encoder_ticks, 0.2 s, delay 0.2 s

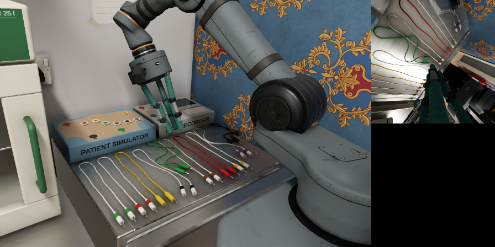R joints 16 -27 43 75 -41 108 -16, 519 -22 123, -43 -19 -88, -7 -97 24, 20. Torso joints 752. Camera -55 392 451, 72 -56 -41, -60 -80 5
2235,1745,2541,2903,1582,3279,1869,20,752

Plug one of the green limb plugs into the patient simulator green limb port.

2233,1747,2534,2898,1573,3296,1858,20,708
